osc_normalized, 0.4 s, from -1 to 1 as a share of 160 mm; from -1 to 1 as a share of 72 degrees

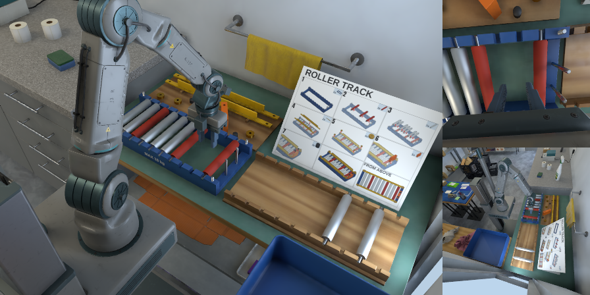R 447 -32 94, 0 0 -100, 1 -100 0, 36. Base. Camera -247 -539 912, 59 39 -70, 56 -83 1

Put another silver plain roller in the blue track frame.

[0.006, -0.581, 0.004, 0.000, 0.000, 0.000, 0.35, 0.000, 0.000, 0.000]
